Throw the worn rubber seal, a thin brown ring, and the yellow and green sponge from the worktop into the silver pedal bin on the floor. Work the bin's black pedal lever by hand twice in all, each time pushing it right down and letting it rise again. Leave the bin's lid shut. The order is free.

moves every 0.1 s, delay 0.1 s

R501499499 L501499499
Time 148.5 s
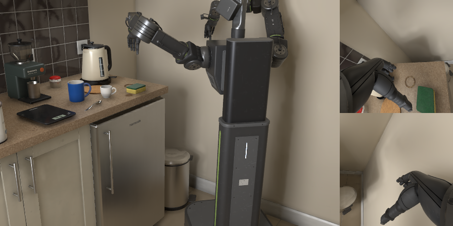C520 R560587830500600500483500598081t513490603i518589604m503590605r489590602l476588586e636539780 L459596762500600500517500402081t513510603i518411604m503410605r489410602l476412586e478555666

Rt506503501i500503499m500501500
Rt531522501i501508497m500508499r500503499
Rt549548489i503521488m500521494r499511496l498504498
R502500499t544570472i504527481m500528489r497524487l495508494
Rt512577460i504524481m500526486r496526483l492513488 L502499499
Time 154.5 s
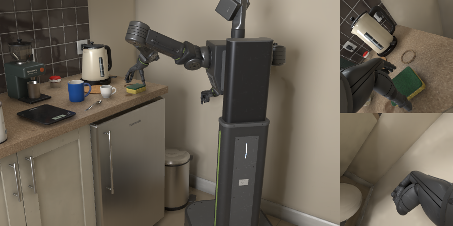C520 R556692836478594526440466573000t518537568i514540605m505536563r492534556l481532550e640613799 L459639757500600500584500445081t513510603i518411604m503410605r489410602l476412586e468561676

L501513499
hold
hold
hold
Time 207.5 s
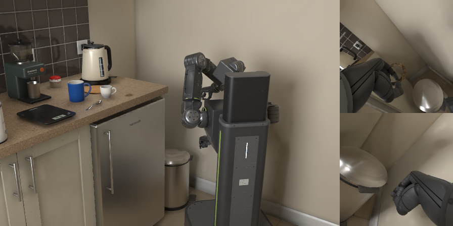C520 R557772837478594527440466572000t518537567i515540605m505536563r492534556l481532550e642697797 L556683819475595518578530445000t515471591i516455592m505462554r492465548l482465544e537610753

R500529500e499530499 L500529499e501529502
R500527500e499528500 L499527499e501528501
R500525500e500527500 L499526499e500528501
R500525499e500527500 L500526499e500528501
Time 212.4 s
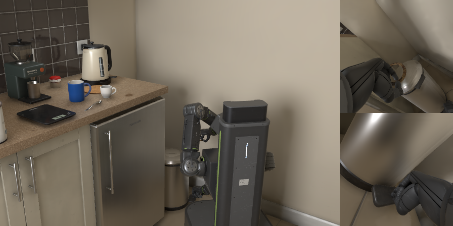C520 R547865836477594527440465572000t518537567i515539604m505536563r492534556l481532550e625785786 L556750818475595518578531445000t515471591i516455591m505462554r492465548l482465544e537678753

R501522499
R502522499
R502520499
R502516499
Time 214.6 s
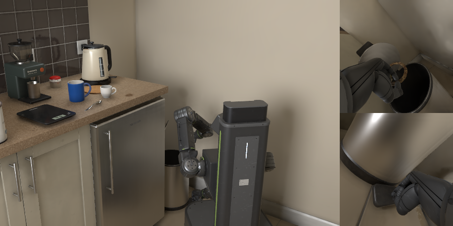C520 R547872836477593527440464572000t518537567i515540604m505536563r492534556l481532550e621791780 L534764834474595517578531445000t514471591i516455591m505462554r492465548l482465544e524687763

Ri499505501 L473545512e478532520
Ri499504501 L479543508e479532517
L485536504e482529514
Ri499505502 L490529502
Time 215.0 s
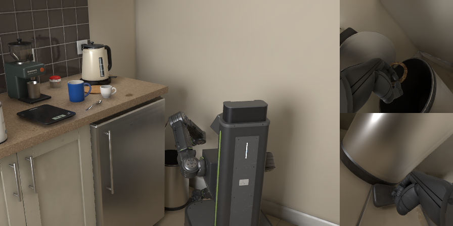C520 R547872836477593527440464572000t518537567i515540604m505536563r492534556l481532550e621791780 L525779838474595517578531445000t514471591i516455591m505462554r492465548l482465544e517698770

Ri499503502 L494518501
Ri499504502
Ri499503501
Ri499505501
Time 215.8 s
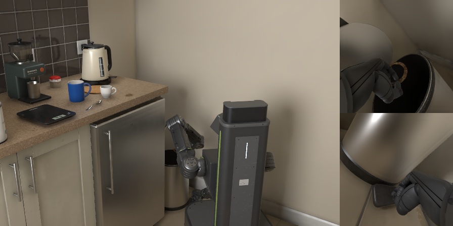C520 R547872836477593527440464572000t518537567i515540604m505536563r492534556l481532550e621791780 L523785838474595518578531445000t514471591i516455591m505462554r492465548l482465544e513704773

L500502502
Ri499503501
Ri499503501
Ri499504501
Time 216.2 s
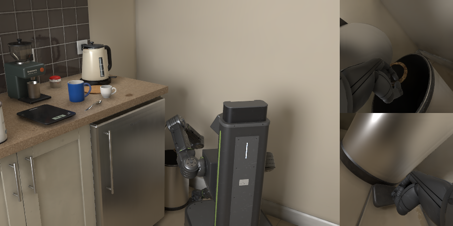C520 R547872836477593527440465572000t518537567i515539604m505536563r492534556l481532550e621791780 L523785838474595518578531445000t514471591i516455591m505462554r492465548l482465544e513704773

Ri499503501
Ri499503501
hold
Ri500501500 L500500499t501498499i501502499
L500500498500500499500t501500500i500501500
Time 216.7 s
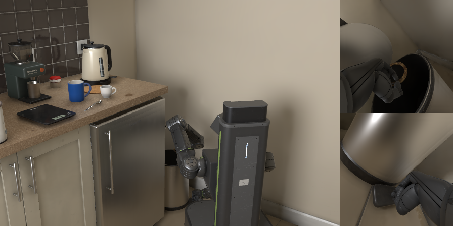C520 R547872836477593527440465572000t518537567i515539604m505536563r492534556l481532550e621791780 L523785839474595518578531445000t514471591i516455591m505462554r492465548l482465544e513704773

Lt500501500i500499500
L500500499t499502500i499498500
Ri499500500 Lt499503500i499497500
Lt500505500i499493500m500500502r500500502l500500501
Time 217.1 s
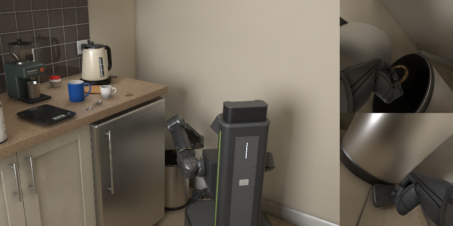C520 R547872836477593527440464572000t518537567i515540604m505536563r492534556l481532550e621791780 L523785838475595518578531445001t514472591i516454592m505462554r492465548l482465544e513704773

Ri500498499 Lt500508500i499490500m500501504r500500503l500502502
Lt501505500i499491500m500500504l500501502
Ri500497499 Lm500501506r500500503l501501504
hold
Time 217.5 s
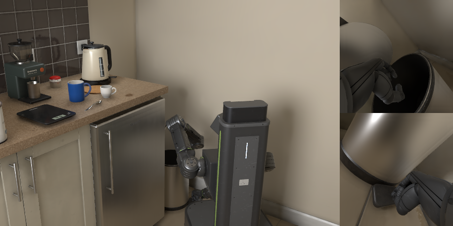C520 R547872836477593527440464572000t518537567i515539604m505536563r492534556l481532550e621791780 L523785838475595518578531445012t514479590i515445592m505463557r492465551l482466545e513704772

Ri501495498 L502499500t500503500i500496500l500501503
Ri501494498 L509491499t499508500i499491500r500500502l500501502
R503509498 L517482497t498512502i498486502m500500501l500500502
R503507498 L525472496t498516508i498483508
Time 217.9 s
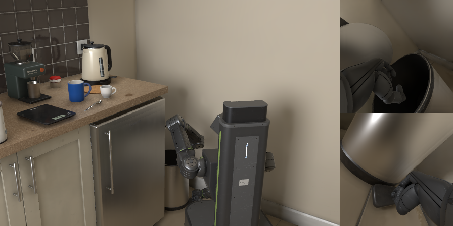C520 R547872836477593527440464572000t518537567i515539604m505536563r492534556l481532550e621791780 L524784838475595518578531445017t514482591i514440592m505464562r492465553l482467549e513704772

R503504498i501494497e498497502 L530466495t499516512i499487512r500501501l500500501
R502501499i501494497e499495503 L534461495t500511510e521479492
R502499499i501494497 L536458494i500496505e527476489
R501495499i501492497 L537456494r500501501e532474487
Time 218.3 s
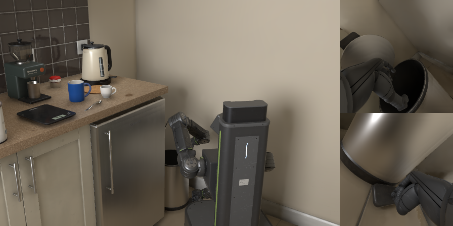C520 R547872836477594527440465572000t518537567i515539604m505536563r492534556l481532550e621790781 L533774837475595518578531445045t513500602i512421603m505464562r492466555l482467550e518698770

R501491499 L536456495t500501501e534475485
R501488500i501496498 L534458495e534477485
R501489500i500499499 L531462496e532481485
R500490500i500500499 L526467496e528485487
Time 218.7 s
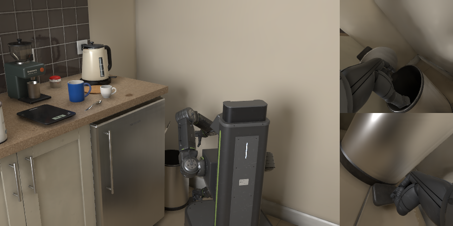C520 R547869835478594527440465572000t518536568i516534602m505536563r492534556l481532550e623788784 L545759835475595518578530445048t513502604i512419605m505464562r492466556l482467550e528689765

R500491500i500501500 L521474497e522490489
R500493500i499502501 L513484498
R500493500
R500493500
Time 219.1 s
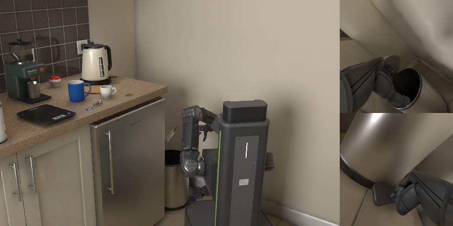C520 R548867835478594527440465572000t518537567i516533601m505536563r492534556l481532550e625786786 L553750834475595517578530445048t513502604i512419605m505464562r492467556l482467550e536685761

R500491500i499503502
R501486499i499505502
R503478499i499505502
R507469499
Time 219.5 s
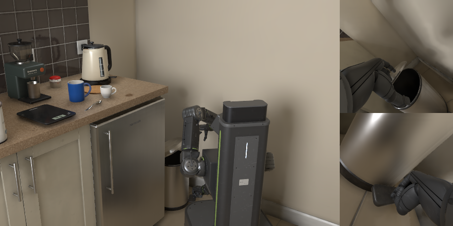C520 R547864835478594527440465572000t518537567i515537603m505536563r492534556l481532550e626784787 L553749834475595517578530445048t513502604i512419605m505464562r492467556l482467550e536685761

R512462499e524471518
R519454500
R525450500
R529450499
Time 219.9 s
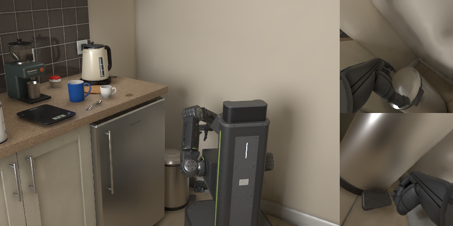C520 R551852835478594527440465572000t518537567i515540604m505536563r492534556l481532550e634775793 L553749834475595517578530445048t513502604i512419605m505464562r492467556l482467550e536684761

R529454499e537463511
R525461499
R521469500
R513480500
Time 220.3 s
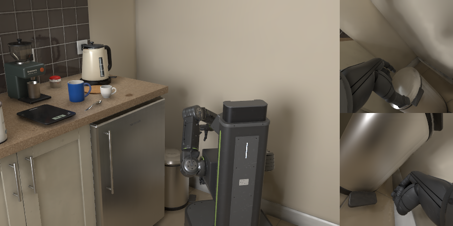C520 R560836835478594527440465572000t518537567i515540604m505536563r492534556l481532550e647763797 L553750834475595517578530445048t513502604i512419605m505464562r492467556l482467550e536684761

hold
hold
hold
hold
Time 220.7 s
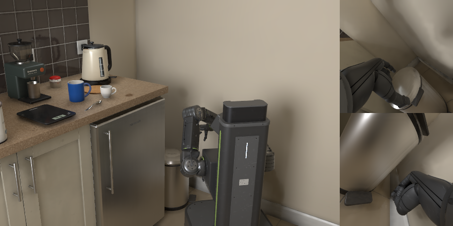C520 R563832835478594527440465572000t518537567i515540604m505536563r492534556l481532550e651759798 L553750834475595517578530445048t513502604i512419605m505464562r492467556l482467550e536684761

hold
L500499499
L500498499
hold
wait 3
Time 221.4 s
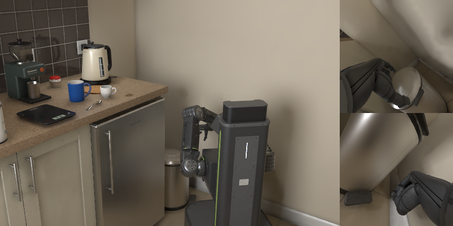C520 R563832835478594527440465572000t518537567i515540604m505536563r492534556l481532550e651759798 L553749834475595517578530445048t513502604i512419605m505464562r492467556l482467550e536684761

hold
hold
hold
hold
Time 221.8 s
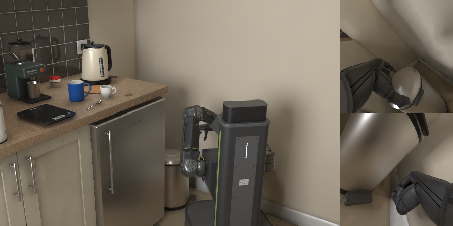C520 R563832835478594527440465572000t518537567i515540604m505536563r492534556l481532550e651759798 L553749834475595517578530445048t513502604i512419605m505464562r492467556l482467550e536684761

hold
hold
hold
hold
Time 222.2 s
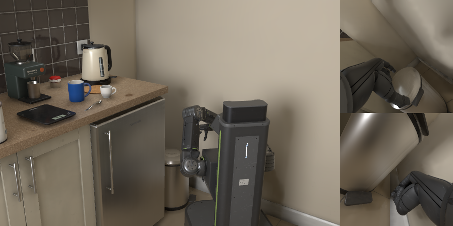C520 R563832835478594527440465572000t518537567i515540604m505536563r492534556l481532550e651759798 L553749834475595517578530445048t513502604i512419605m505464562r492467556l482467550e536684761

done
